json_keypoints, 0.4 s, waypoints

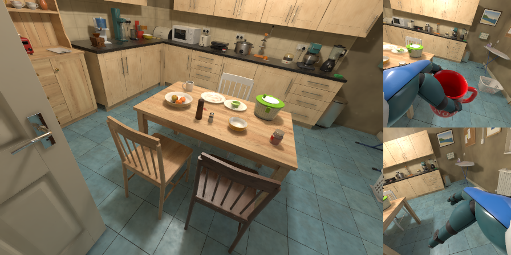R 478 -201 172, 39 73 -56, 88 -47 0, 96, tips 15 -12 123, 21 106 124, 4 106 125. L 527 239 205, 37 -69 -62, -88 -47 0, 76, tips 15 -3 124, 21 -91 125, 4 -95 126. Base. Camera -138 979 525, 76 27 -58, 41 -90 12
{"right": {"points": [431.2, -289.2, 238.8, 426.3, -174.2, 171.6, 528.9, -228.4, 171.5], "thumb": [15.0, -12.0, 123.1], "index": [21.2, 105.6, 124.2], "middle": [4.0, 106.3, 125.3]}, "left": {"points": [483.3, 321.8, 279.3, 485.4, 216.1, 205.1, 569.6, 261.3, 204.6], "thumb": [15.0, -2.7, 124.4], "index": [20.6, -91.4, 125.4], "middle": [4.0, -95.0, 125.6]}, "base": [0.0, 0.0, 0.000]}

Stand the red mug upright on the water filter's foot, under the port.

{"right": {"points": [431.6, -289.7, 238.4, 426.7, -174.7, 171.3, 529.2, -228.9, 171.1]}, "left": {"points": [483.7, 321.5, 279.9, 492.1, 219.3, 205.6, 563.5, 257.5, 205.2], "thumb": [17.0, -28.8, 122.6], "index": [19.9, -76.4, 125.5], "middle": [4.9, -86.0, 125.9]}, "base": [67.6, -1.3, 0.000]}
